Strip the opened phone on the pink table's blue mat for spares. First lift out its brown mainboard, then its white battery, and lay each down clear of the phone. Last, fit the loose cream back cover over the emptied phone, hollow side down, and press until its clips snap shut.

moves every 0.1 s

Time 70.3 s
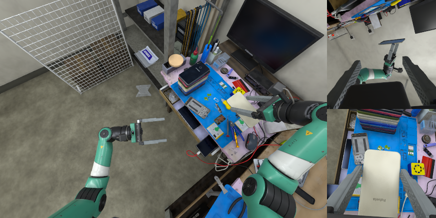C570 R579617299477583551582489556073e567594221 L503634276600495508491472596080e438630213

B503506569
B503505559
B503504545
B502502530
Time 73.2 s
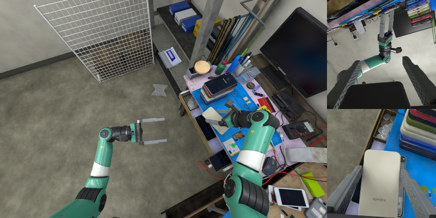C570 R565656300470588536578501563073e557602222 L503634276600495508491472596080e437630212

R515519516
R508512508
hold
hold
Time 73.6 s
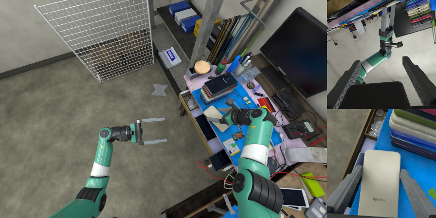C570 R568660303471588537578500562073e560595227 L503634276600495508491472596080e437630212

R500500500
hold
hold
hold
R500502500
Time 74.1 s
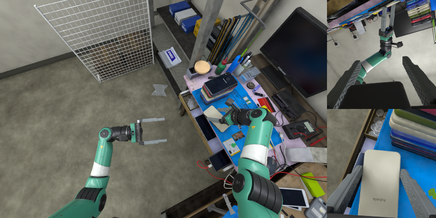C570 R568660303471588537578500562073e560595227 L503634276600495508491472596080e437630212

R500504501
R500505501
R500504500
R500504500
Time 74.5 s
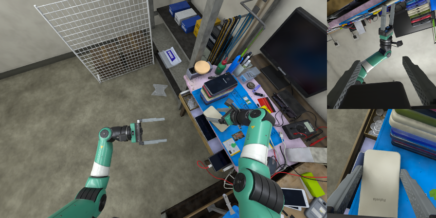C570 R568662303471588537578500562073e560594227 L503634276600495508491472596080e437630212

R500504500
R500504500
R500503500
R500503500
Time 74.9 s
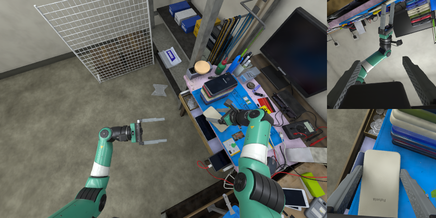C570 R568663303471588537578500562073e560594228 L503634276600495508491472596080e437630212

hold
hold
hold
R500501500
R500502500
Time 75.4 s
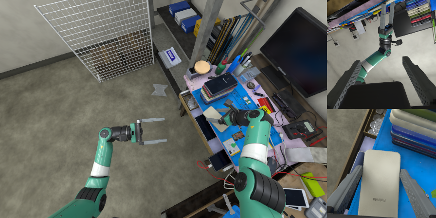C570 R568663303471588537578500562073e560593228 L503634276600495508491472596080e437630212

R500503500
R500505500
hold
hold
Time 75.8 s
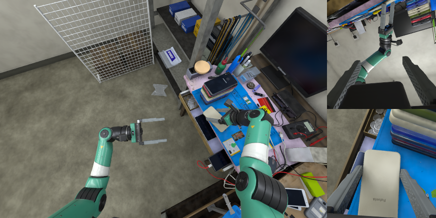C570 R568663303470588537578500562073e561592228 L503635276600495508491472596080e437630212

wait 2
R499502500
R499500499
R499498500
hold
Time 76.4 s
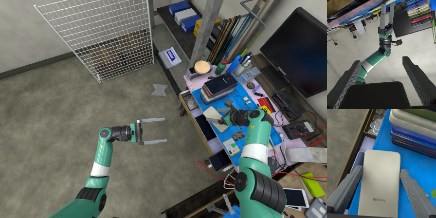C570 R568663303471588537578500562073e560593228 L503634276600495508491472596080e437630212

R500497500
R501497500
R501497500
hold
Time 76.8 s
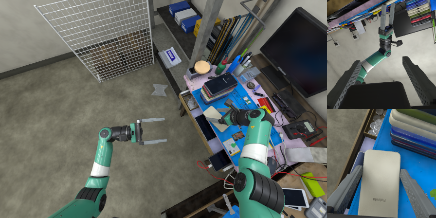C570 R568662303471588537578500562073e560594228 L503634276600495508491472596080e437630212

hold
hold
R500501500
R500503500
R500503500
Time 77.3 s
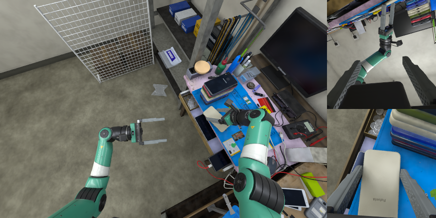C570 R568663303471588537578500562073e560594228 L503634276600495508491472596080e437630212

R500503500
hold
hold
hold
R500501500499500500510
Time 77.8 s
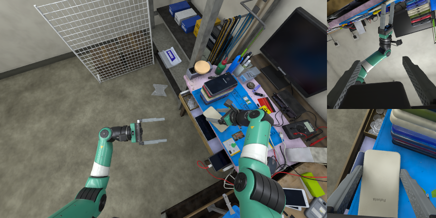C570 R568663303471588537578500562073e560593228 L503634276600495508491472596080e437630212

hold
hold
hold
hold
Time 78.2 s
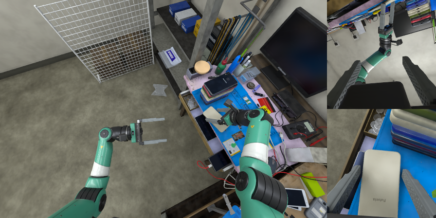C570 R568663303471588536578500562080e561592228 L503634276600495508491472596080e437630212

hold
R500491500
R501482499
R503468491
R505457481
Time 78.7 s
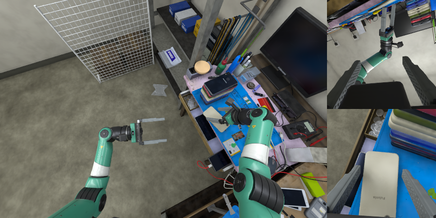C570 R569659302471588537578500562080e560595227 L503634276600495508491472596080e437630212

R507448470
R508444465
R507455470
R504472482
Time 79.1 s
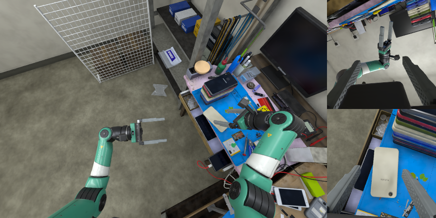C570 R571642293471588537578499562080e560603220 L503634276600495508491472596080e437630212

R502489492
hold
hold
hold
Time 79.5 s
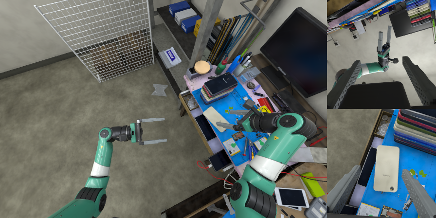C570 R571639291471588536578500562080e561603220 L503634276600495508491472596080e437630212

hold
hold
hold
hold
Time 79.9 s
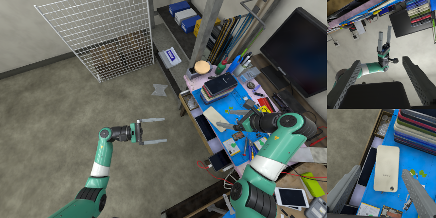C570 R571639291471588536578500562080e561603220 L503634276600495508491472596080e437630212

hold
hold
hold
hold
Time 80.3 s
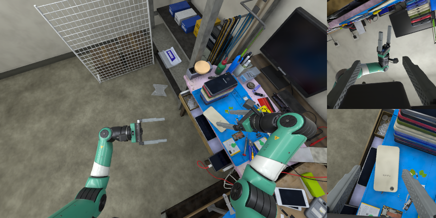C570 R571639291471588536578500562080e561603220 L503634276600495508491472596080e437630212

done
